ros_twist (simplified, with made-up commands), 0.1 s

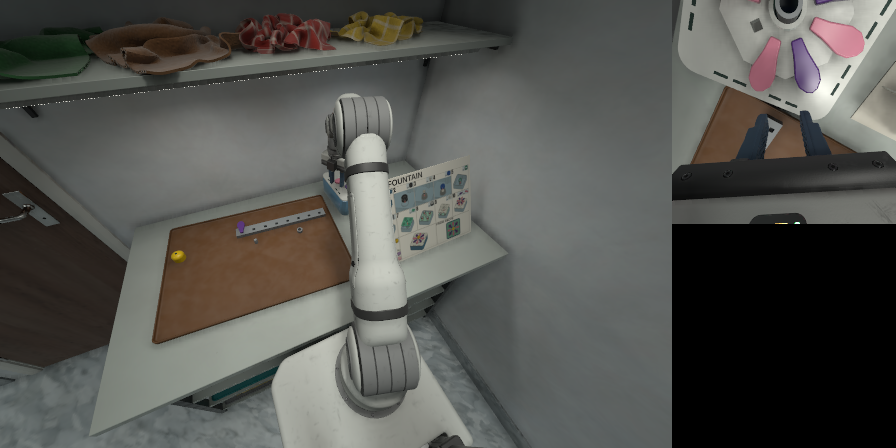R 667 -191 143, 0 0 -100, -85 -53 0, 35. Base. Camera -4 117 707, 61 -28 -74, -41 -91 0

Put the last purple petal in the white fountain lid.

twist: {linear: {x: 0.032, y: 0.284, z: -0.017}, angular: {x: -0.01, y: 0.00, z: -1.66}}
gripper: {position: 0.035}
cmd_vel: {linear: {x: 0.000, y: 0.000}, angular: {z: 0.00}}
